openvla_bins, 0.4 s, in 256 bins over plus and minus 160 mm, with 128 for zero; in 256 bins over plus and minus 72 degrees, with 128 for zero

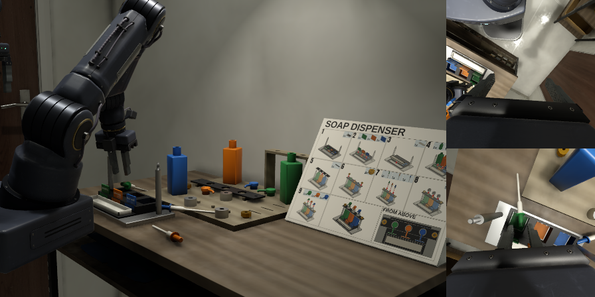R -299 63 1530, 9 92 37, 92 7 -38, 30. L -642 -168 1436, -1 99 16, -93 -6 37, 110. Base. Camera 1192, 0 -99 -16

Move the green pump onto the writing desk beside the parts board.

129 134 131 128 128 128 69 128 128 128 128 128 128 255 128 128 128
